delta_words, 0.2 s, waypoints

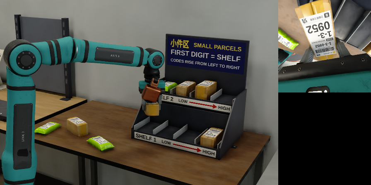R 59 561 1640, 0 100 0, 99 0 14, 57. Camera 734, 0 29 96, 100 0 0

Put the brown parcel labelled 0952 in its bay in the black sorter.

R left 3 down 43 away 29 cw 28 close 10
